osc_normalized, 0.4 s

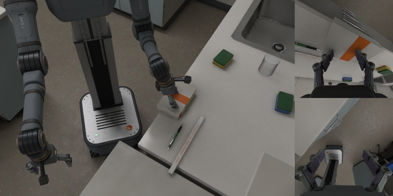R 640 -217 105, 0 0 -100, 0 -100 0, 106. L 428 309 56, 8 33 -94, -96 27 1, 70. Camera 1051 37 1079, -54 12 -83, 23 97 0

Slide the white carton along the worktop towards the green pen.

[0.000, 0.000, 0.000, 0.000, 0.000, 0.000, -1.00, 0.195, -0.183, -0.002, -0.064, 0.013, 0.006, -0.30]
